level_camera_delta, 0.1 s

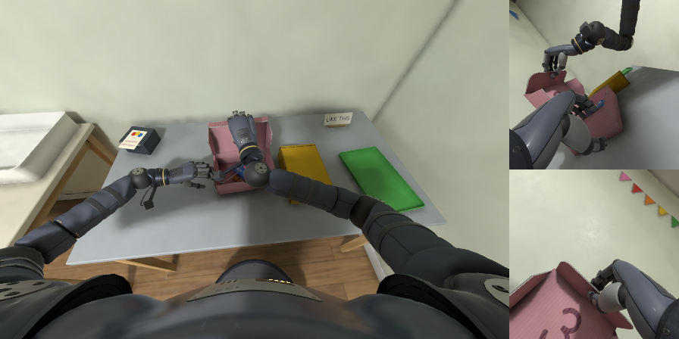R -65 382 457, -15 48 86, -27 -86 43, 0, tips 16 43 122, 21 56 126, 4 54 125, -12 51 122, -27 50 109. L -181 567 339, 61 77 16, -75 63 -18, 53, tips 15 -13 125, 21 -81 125, 4 -82 125, -12 -81 122, -28 -83 109. Base. Head 0 55. Camera 1392, 0 82 58, 100 0 0

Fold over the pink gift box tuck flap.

R499527512518501504500t502514494i500486495m501495498r500498499l500500501 L499508500499500502485t500499500i500506500m500507499r500500500 B500500500
